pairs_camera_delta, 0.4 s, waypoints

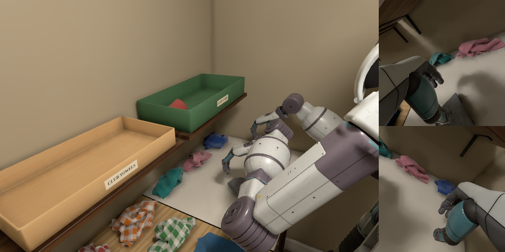R 383 69 1287, 0 90 44, -79 -27 55, 40, tips 21 28 153, 30 88 155, 6 88 155. L 218 197 1081, -10 90 43, 99 14 -7, 70, tips 21 -13 153, 30 -103 155, 5 -104 154. Base. Camera 1518, -5 -91 -41

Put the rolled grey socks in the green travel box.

R: position x=+0 y=+1 z=+0 grip=+1 thumb thumb_x=+0 thumb_y=+0 thumb_z=+0 index index_x=+0 index_y=+0 index_z=+0 | L: position x=+17 y=+3 z=+1 rotation rx=-0.3 ry=+0.2 rz=-1.4 grip=+16 thumb thumb_x=+0 thumb_y=+10 thumb_z=+0 index index_x=+0 index_y=-10 index_z=+0 middle middle_x=+0 middle_y=-9 middle_z=+0
